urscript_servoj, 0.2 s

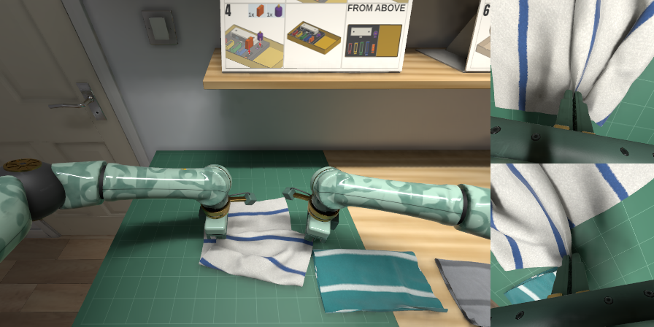R joints 75 41 -93 103 95 -90 19, 444 -179 823, 1 2 -100, 95 -30 0, 2. L joints 83 21 -103 93 100 -85 10, 449 67 822, -1 -2 -100, -100 0 1, 2. Torso joints 327. Base. Head 0 43. Camera 153 0 1369, 73 0 -68, 0 -100 0
servoj([1.3070, 0.7179, -1.6290, 1.8055, 1.6634, -1.5647, 0.3327]) # right
rq_move(249) # right
servoj([1.4422, 0.3738, -1.8009, 1.6248, 1.7460, -1.4797, 0.1704]) # left
rq_move(250) # left
set_torso([0.327])
set_base([0.000, 0.000, 0.0000])
set_head([0.0014, 0.7499])

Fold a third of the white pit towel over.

servoj([1.3429, 0.7351, -1.6184, 1.8647, 1.7115, -1.5949, 0.3204]) # right
rq_move(248) # right
servoj([1.4796, 0.4322, -1.7937, 1.7249, 1.7784, -1.4955, 0.2037]) # left
rq_move(248) # left
set_base([0.000, 0.000, -0.0001])
set_head([0.0018, 0.7510])
